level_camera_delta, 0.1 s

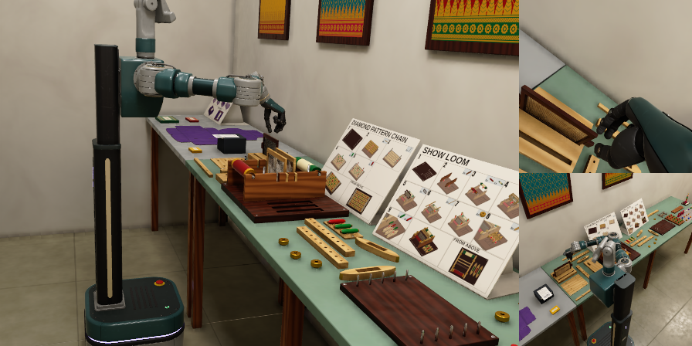R 78 381 2229, 0 100 0, 94 0 33, 12, tips 15 33 125, 24 60 125, 6 61 126, -10 40 66, -21 39 59. Base. Camera 1348, 1 25 97, 100 -5 0

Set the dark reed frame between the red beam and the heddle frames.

R496504553500500500501t499499500i499500501m500500500r500500500l500500500 B500500500
